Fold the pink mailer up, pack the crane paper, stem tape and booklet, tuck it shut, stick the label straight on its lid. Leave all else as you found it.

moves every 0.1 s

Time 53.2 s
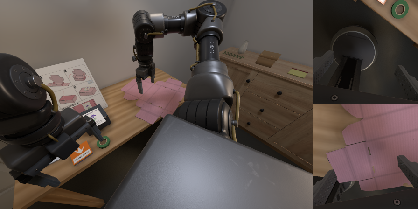C544 R488592382500600500549500587110e547515378 L453572278500600500549500587110e414490230 E440545

hold
R500499500 L500499500
R500495500e500496500 L500496500e500496500
R500490500e500491500 L500491500e500491500
R500485499e500485500 L500486499e500485500
R500482499e500481500 L500481499e500481500
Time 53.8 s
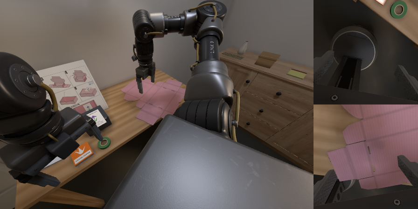C544 R488591382500600500549500587110e548515378 L453571278500600500549500587110e415490230 E440545

R500477499e500478500 L500477499e500478500
R500473500e500476499 L500473500e501475499
R500472500e500475499 L500472500e501475498
R500475500e500476499 L500474500e501476499
R500477500e500478500 L500477499e500477500
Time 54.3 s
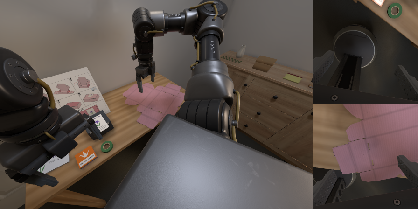C544 R488590382500600500549500587110e548514378 L453570278500600500549500587110e415489229 E440545

R500476500e500477500 L500477500e500476500
R500475500e500476500 L500476500e500475500
R500475499e500475500 L500475500e500476500
R500477499e500476500 L500477499e500477500
R500478500e500477500 L500478500e500478500
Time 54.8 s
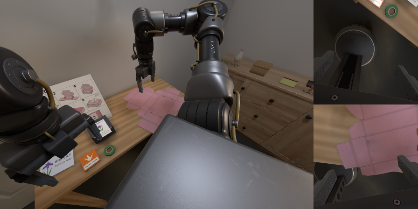C544 R488590382500600500549500587110e548514378 L453570278500600500549500587110e415489229 E440545

R500477500e500477500 L500477500e500477500
R500477500e500477500 L500477500e500477500
R500478500e500478500 L500478500e500477500
R500479500e500478500 L500479499e500478500
R500477500e500478500 L500477499e500477500
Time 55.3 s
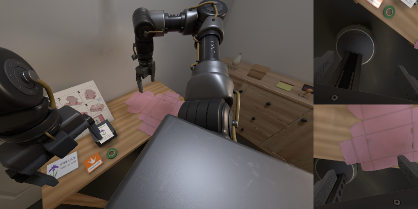C544 R488590382500600500549500587110e548514378 L453570278500600500549500587110e415489229 E440545

R500477499e500477500 L500477500e499477500
R500476499e500477500 L500476500e500477500
R500477499e500477500 L500478500e500478500
R500477500e500478500 L500477499e500478500
R500477500e500477500 L500477500e500477500
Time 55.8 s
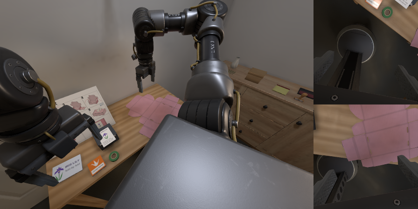C544 R488590382500600500549500587110e548514378 L453570278500600500549500587110e415489229 E440545

R500477500e500477500 L500477500e500477500
R499477500e500477500 L500478500e500477500
R500477500e499477500 L500477499e500478500
R500477500e500478500 L500477499e500478500
R500478499e500478500 L500478500e500478500
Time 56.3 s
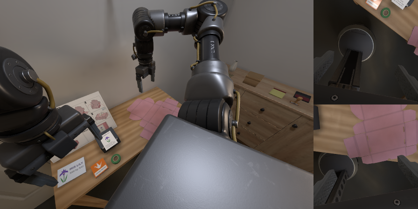C544 R488590382500600500549500587110e548514378 L453570278500600500549500587110e415489229 E440545

R500479499e500479500 L500479500e500478500
R500479500e500478500 L500479500e500478501
R500481500e500479501 L500480500e499479501
R500484500e499480501 L500484499e498481503
R500488499e500486501 L500489499e498487502
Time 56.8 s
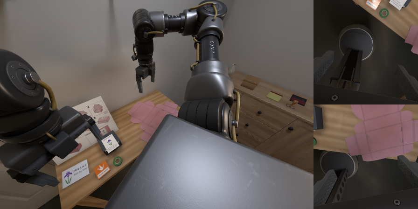C544 R488591382500600500549500587110e547515378 L453571278500600500549500587110e415489230 E440545

Re500492500 L500494499e499493501
hold
hold
hold
L500499500
B501500505
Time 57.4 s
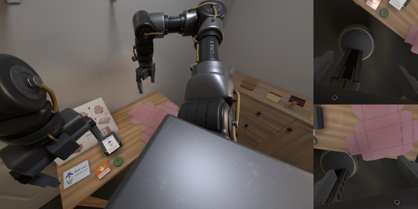C544 R488592382500600500549500587110e547515378 L453572278500600500549500587110e414490230 E440545

R500499500 B502500514
B504500526
R497499499 B506500536
L497500499 B507500546
B508500555
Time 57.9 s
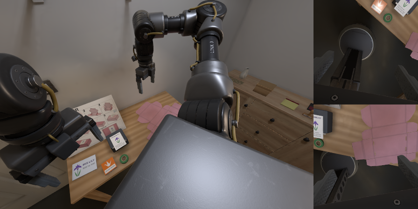C544 R487592382500600500549500587110e547515378 L453572278500600500549500587110e414490230 E440545

R498499499 B510501563
R499499499 L500499498 B511501569
B512501575
B513501578
L499500499 B513501582
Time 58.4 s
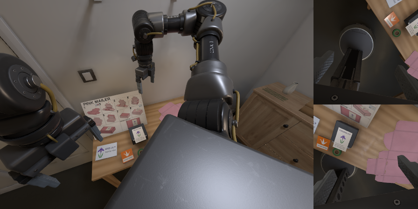C544 R487592382500600500549500587110e547515378 L453572278500600500549500587110e414490230 E440545

B513501584
R499499499 B513501584
B513501582
B513501579
B512501573
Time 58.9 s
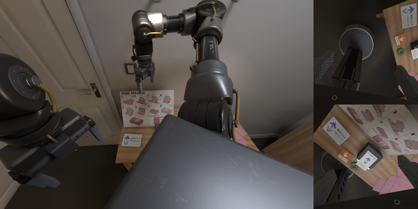C544 R487591382500600500549500587110e547515378 L453572278500600500549500587110e414490230 E440545

B511501568
B510501563
R502499499 B508501553
B507500543
B506500535
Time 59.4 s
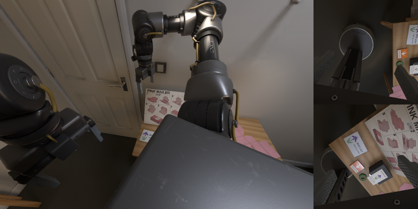C544 R487591382500600500549500587110e547515378 L453572278500600500549500587110e415490230 E440545

R503500500 B504500525
B502500515
R503500500 L502499501 B499500505
B493500500
B485500498
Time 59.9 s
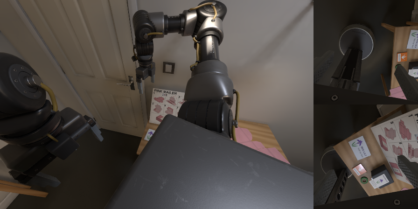C544 R488592382500600500549500587110e548515378 L453572278500600500549500587110e415490230 E440545

B477500498
L503499497 B469500497
B461500496
B453500496
B446500496
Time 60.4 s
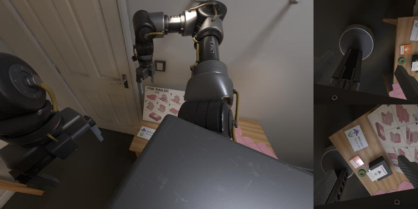C544 R488592382500600500549500587110e548515378 L453572278500600500549500587110e415490230 E440545

R502499499 B441500495
B437501494
B431501494
B428501495
B426500495
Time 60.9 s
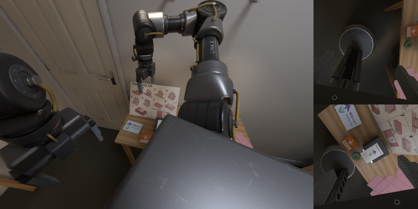C544 R488592382500600500549500587110e548515378 L453572278500600500549500587110e415490230 E440545

B426501494
B427501494
B427501494
B429500496
B431500495
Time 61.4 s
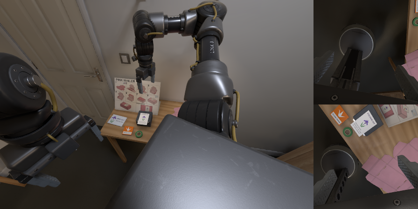C544 R488591382500600500549500587110e547515378 L453572278500600500549500587110e414490230 E440545

B435500494
B440501494
B446500495
B453500497
B460500497
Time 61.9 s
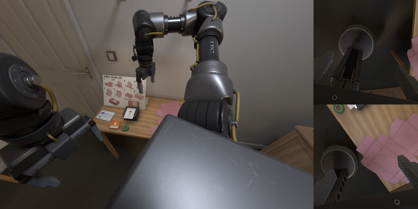C544 R487591382500600500549500587110e546515379 L453571278500600500549500587110e413490230 E440545

B468500496
B475500498
B483500498
hold
B499500496
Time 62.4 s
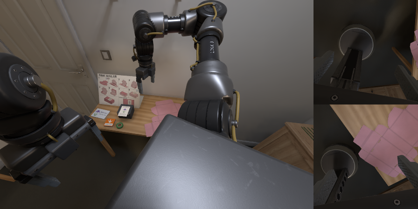C544 R487591382500600500549500587110e546515379 L453571278500600500549500587110e413490231 E440545

B503500490
B506500480
R501500500 B509500471
B511500463
L502500501 B513500455
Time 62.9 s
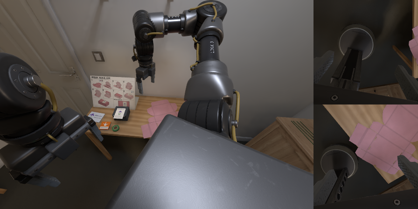C544 R488591382500600500549500587110e548515379 L453572278500600500549500587110e414490230 E440545

R501500501 B515499448
B517499440
B519499435
R501500500 L501500500 B521499430
B523499424
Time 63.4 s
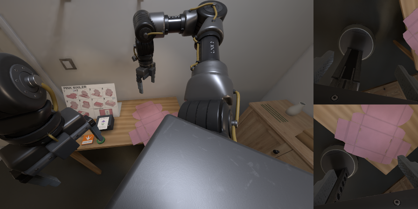C544 R488591382500600500549500587110e548515378 L453572278500600500549500587110e415490230 E440545

B524498420
B524498415
B524498415
R501500500 L501499500 B525498414
B526498413
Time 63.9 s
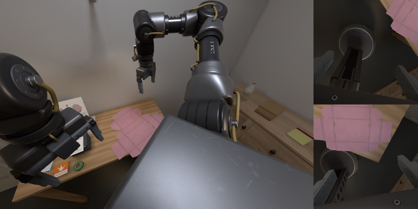C544 R488591382500600500549500587110e548515378 L453572278500600500549500587110e415490230 E440545

R501500500 B525498414
B525498415
B524498418
B524498421
B522498424
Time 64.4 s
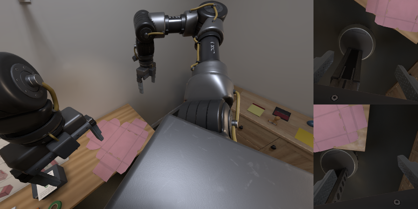C544 R488592382500600500549500587110e548516378 L453572278500600500549500587110e415490230 E440545

B521498430
B519499436
R499499499 B517499443
B515499449
L500500498 B513499456
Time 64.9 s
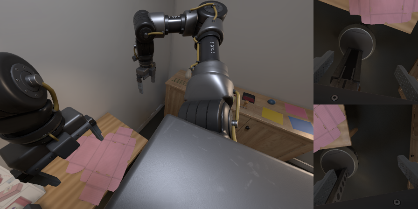C544 R488591382500600500549500587110e548515378 L453572278500600500549500587110e415490230 E440545

R500500499 B511499465
B508499474
R499499498 B505499482
R499499498 B503500490
R499499498
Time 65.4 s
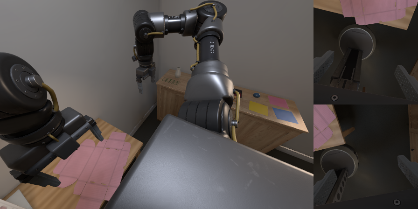C544 R488592382500600500549500587110e548515378 L453572278500600500549500587110e415490230 E440545

L499500498
L499500499
hold
hold
E503500
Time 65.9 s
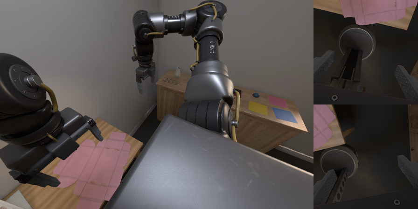C544 R488592382500600500549500587110e548515378 L453572278500600500549500587110e414490230 E440545

E518503
E545508
E580515
E612520
E636525
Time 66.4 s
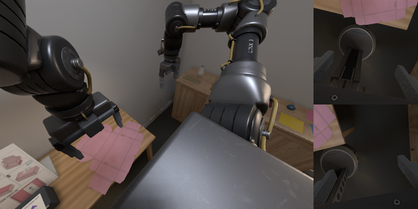C547 R528591381500600500570500571110e585514362 L467571290500600500570500571110e417489254 E455548

E648527
E649527
E636524
E612520
E578514
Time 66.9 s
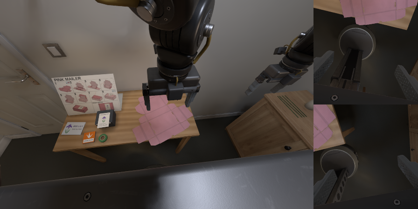C554 R621589328500600500600500505110e649512275 L514569302500600500600500505110e453487309 E497555

hold
hold
hold
hold
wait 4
L501501501500499499500
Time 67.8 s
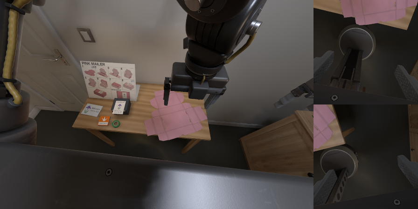C556 R633588310500600500600500490110e654512253 L524568300500600500600500490110e465486316 E506557

L504503502500497498500
L508506504500494495500
L513508506499491493500e498507507
L516511508499488491500e496509509
L520513510498485489500e496512511
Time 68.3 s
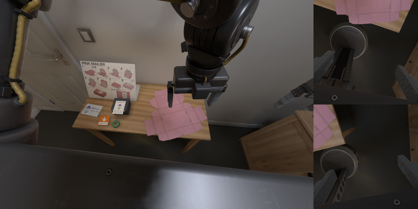C556 R633588310500600500600500490110e654512253 L529571302508600500600492502110e464489318 E506557

L524515511497481487500e495517514
L528515513496478485500e494519516
L530515514494475483500e494522517
L533515515491471481500e492525519
L534516517488467479500e491528520
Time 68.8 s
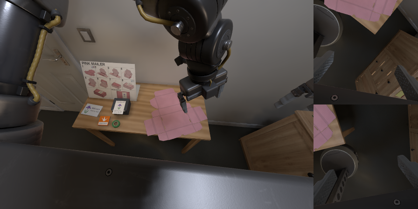C556 R633588310500600500600500490110e654512253 L542579308532595499587470539110e462499326 E506557

L535515518486464477500e491531520
L535514520483462476500e490534520
L533513522479459475500e489537519
L530512526475456473500e487540519
L525511530471454472500e488542517
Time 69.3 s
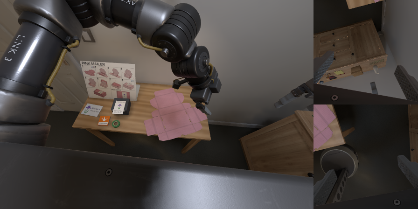C556 R633588310500600500600500490110e654512253 L557585317562578504538465586110e457515335 E506557

L519512533468453471500e487545516
L512514537465451470500e487547514
L503516540462450469500e486549512
L494519542461450468500e485548509
L483523542460449466500e485550507
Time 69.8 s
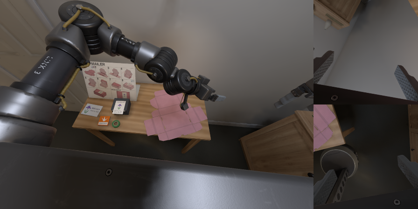C556 R633588310500600500600500490110e654512253 L563593335582548532451529582110e451537341 E506557

L477523539458450464500e484552504
L474520535456452461500e484552501
L471519532455454458500e482550499
L465524530456454457500e483549496
L458530527458453458500e483548493
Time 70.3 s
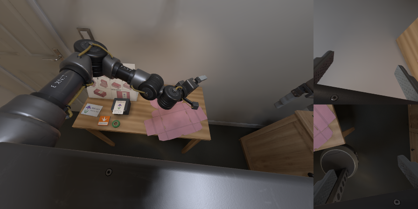C556 R633588310500600500600500490110e654512253 L552602351571535562456590500110e443561341 E506557

L453535523461453460500e485544491
L449540517464454461500
L446544511467454462500
L444547504470454465500
L444547498474455468500
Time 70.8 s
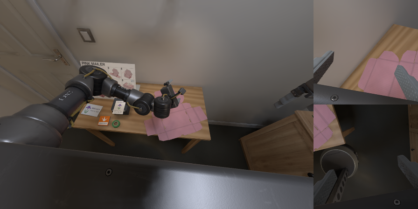C556 R633588310500600500600500490110e654512253 L526623359535546582550565443110e435582336 E506557

L445547492477456471500e487530486
L448545487480458475500
L451542483483460478500
L455539480486463481500
L460534479488467484500
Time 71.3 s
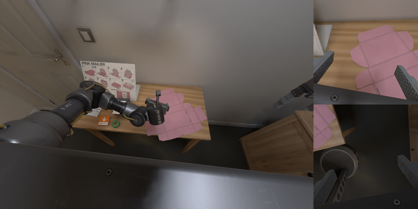C556 R633588310500600500600500490110e654512253 L501644353502564576597518482110e429595329 E506557

L466530478490470487500
L471525480492474490500e495514490
L476520482494479493500e497510493
L481516485495484494500e496508494
L486512488496488496500
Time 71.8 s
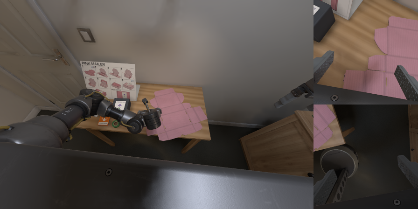C556 R633588310500600500600500490110e654512253 L488656344484575564598502522110e426602324 E506557

L492506493498492498500
L496502497
hold
hold
hold
hold
